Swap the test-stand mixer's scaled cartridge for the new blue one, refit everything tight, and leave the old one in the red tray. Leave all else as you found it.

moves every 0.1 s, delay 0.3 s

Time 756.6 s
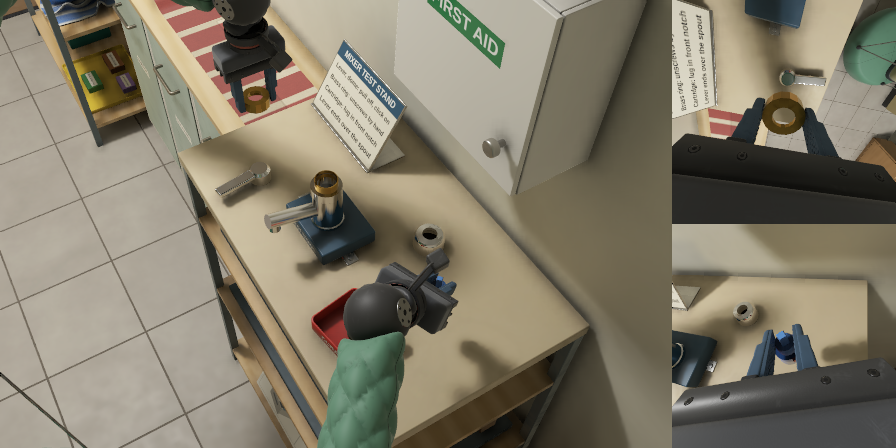C552 R539741413552560562577500436023e481712254 L464723491500600500413500450048e354680553

R468473536500516500500e514493557
R469474536500516500500e512490562
R469474535500516500500e510487564
R469479535500516500500e507488565
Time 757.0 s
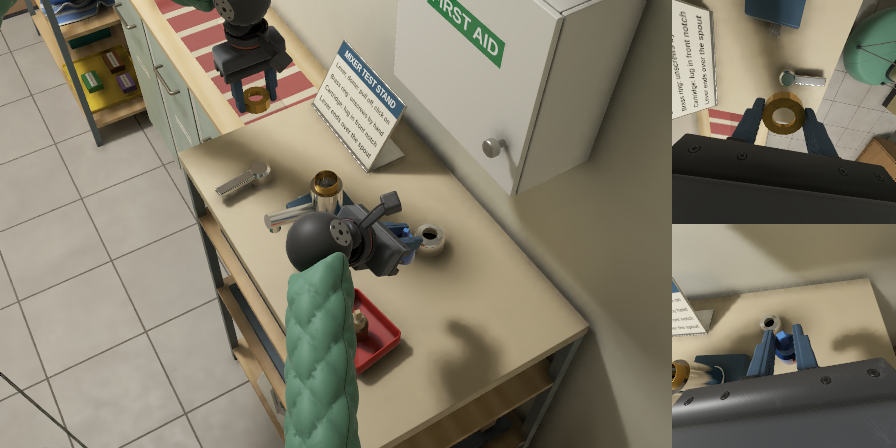C552 R527730427564560549561500420023e487710272 L465723491500600500413500450048e354680553

R466484537500517500500
R466489538500517499500e500489571
R465499537500517500500e497476571
R469504533500515500500e493464563
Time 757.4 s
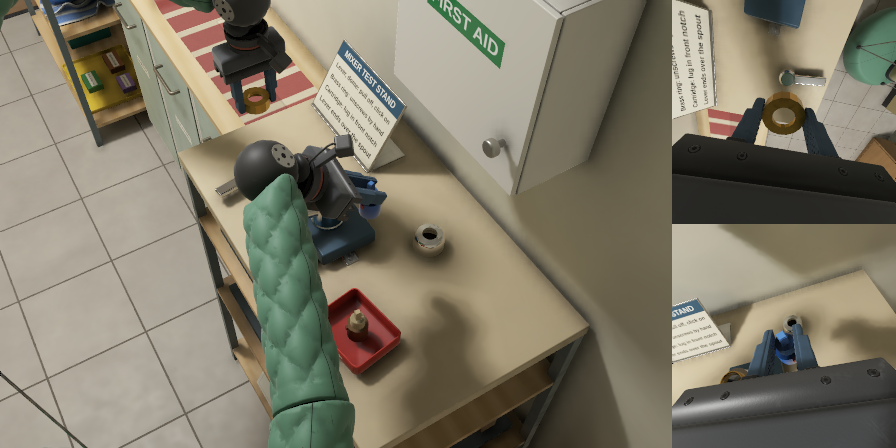C552 R514721443573560533541500409023e490705297 L464723491500600500413500450048e354680553

R475506525500511500500e492465548
R484507515500507500500e493480533
R493502505
hold
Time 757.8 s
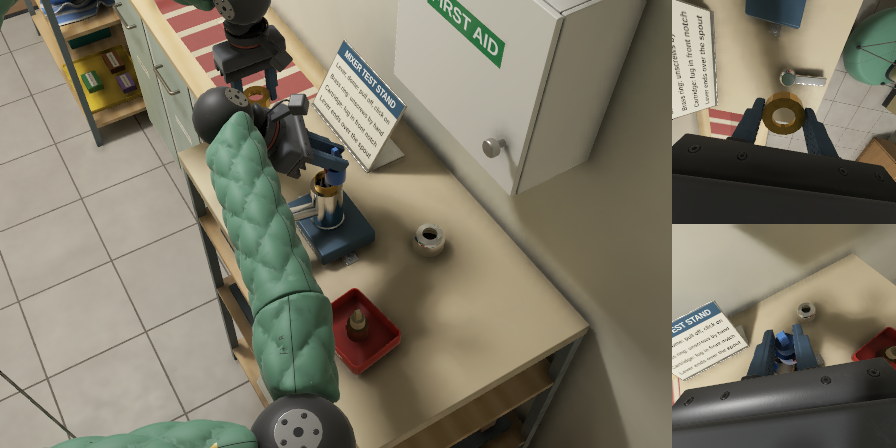C552 R501722458579559515519500402023e489693324 L465723491500600500413500450048e355679553

hold
hold
R499501500e499500505
R499505500e498493506
